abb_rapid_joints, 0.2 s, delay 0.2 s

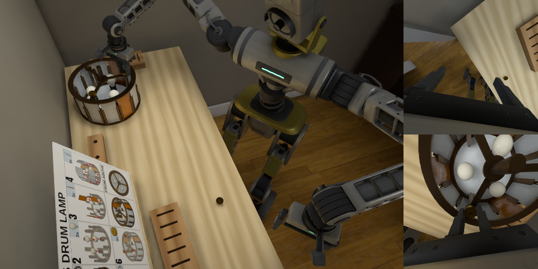R joints 49 119 -73 104 -76 67 161, 211 -577 160, 0 0 -100, 8 -100 0, 26. L joints 123 51 -124 97 -71 81 -134, 460 280 242, 0 -1 -100, 13 -99 1, 110. Torso joints 457. Base. Camera 785 169 969, -50 -30 -81, -56 83 4
T_ROB_R: MoveAbsJ [49.2,118.9,-73.1,104.4,-75.7,66.6,160.8], vmax, fine, tool0;
T_ROB_R: g_MoveTo 25.8;
T_ROB_L: MoveAbsJ [123.0,51.0,-124.0,96.9,-70.6,80.5,-134.0], vmax, fine, tool0;
T_ROB_L: g_MoveTo 110.0;
Set_torso [457.2];
Set_base [0.0,0.0,0.0];

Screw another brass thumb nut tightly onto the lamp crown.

T_ROB_R: MoveAbsJ [48.4,119.1,-72.8,104.5,-75.4,66.2,166.4], vmax, fine, tool0;
T_ROB_R: g_MoveTo 40.8;
